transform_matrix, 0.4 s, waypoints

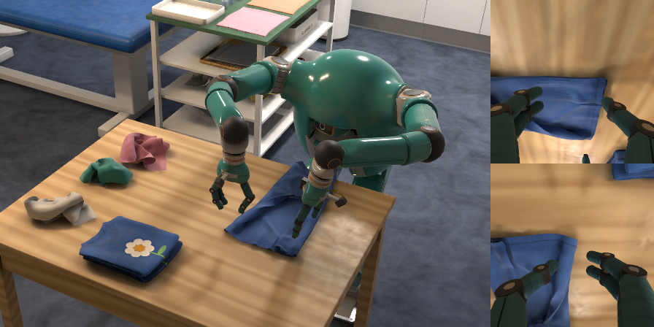R 668 -97 865, 1 -1 -100, 0 -100 1, 40, tips 0 -29 146, 12 28 147, -12 28 146. L 631 98 856, -2 -22 -98, 100 -1 -2, 83, tips 0 50 146, 12 -50 147, -12 -50 147. Base. Camera 1997 579 1978, -75 -36 -55, -45 89 2
right matrix: 1.000 0.002 0.008 0.668 0.002 -1.000 -0.013 -0.097 0.008 0.013 -1.000 0.865; gripper: 0.040; thumb: 0.000 -0.029 0.146; index: 0.012 0.028 0.147; middle: -0.012 0.028 0.146
left matrix: 0.009 1.000 -0.025 0.631 0.976 -0.014 -0.217 0.098 -0.217 -0.022 -0.976 0.856; gripper: 0.083; thumb: 0.000 0.050 0.146; index: 0.012 -0.050 0.147; middle: -0.012 -0.050 0.147
base: 0.000 0.000 0.000

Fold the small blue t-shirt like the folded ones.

right matrix: 1.000 -0.018 0.002 0.667 -0.018 -0.999 0.050 -0.100 0.001 -0.050 -0.999 0.861; gripper: 0.038; index: 0.012 0.027 0.146
left matrix: 0.009 1.000 -0.024 0.631 0.976 -0.014 -0.217 0.096 -0.217 -0.022 -0.976 0.852; gripper: 0.084; thumb: 0.000 0.051 0.146
